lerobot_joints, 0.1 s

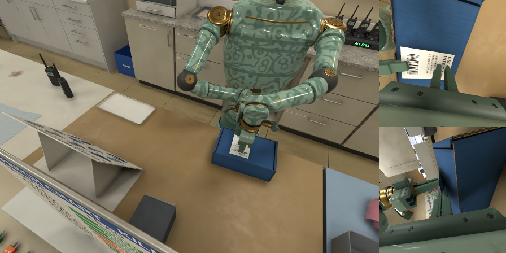R joints 63 23 -114 117 15 -127 64, 444 -61 103, 98 4 -21, -21 2 -98, 0. L joints 83 -8 -87 52 107 -102 -8, 531 -71 106, 2 -1 -100, 98 -18 2, 9. Torso joints 334. Base. Camera 1043 -217 717, -69 -9 -72, -17 98 4
{"right_j1.pos": 63.3, "right_j2.pos": 22.5, "right_j3.pos": -114.3, "right_j4.pos": 117.4, "right_j5.pos": 14.5, "right_j6.pos": -126.9, "right_j7.pos": 64.0, "right_grip.pos": 0, "left_j1.pos": 83.5, "left_j2.pos": -8.5, "left_j3.pos": -87.0, "left_j4.pos": 51.9, "left_j5.pos": 107.1, "left_j6.pos": -102.1, "left_j7.pos": -7.8, "left_grip.pos": 8, "t1.pos": 333.7, "forward.pos": 0.0, "left.pos": 0.0, "turn_left.pos": 0.0}

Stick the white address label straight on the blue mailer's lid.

{"right_j1.pos": 63.3, "right_j2.pos": 22.6, "right_j3.pos": -114.3, "right_j4.pos": 117.4, "right_j5.pos": 14.5, "right_j6.pos": -126.9, "right_j7.pos": 64.0, "right_grip.pos": 0, "left_j1.pos": 81.8, "left_j2.pos": -8.9, "left_j3.pos": -87.3, "left_j4.pos": 50.6, "left_j5.pos": 104.8, "left_j6.pos": -99.9, "left_j7.pos": -9.4, "left_grip.pos": 9, "t1.pos": 333.7, "forward.pos": 0.0, "left.pos": 0.0, "turn_left.pos": 0.0}
